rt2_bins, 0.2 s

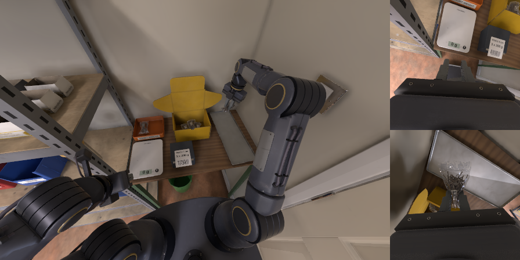R 571 -307 1045, 8 11 -99, -82 -55 -13, 16. L 241 189 1082, 48 -6 -87, 10 -99 12, 28. Base. Head -11 50. Camera 47 -15 1525, 62 -12 -77, -19 -98 0

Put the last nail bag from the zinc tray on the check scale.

0 94 141 129 126 125 156 224 128 128 128 128 128 128 191 128 128 128 128 128
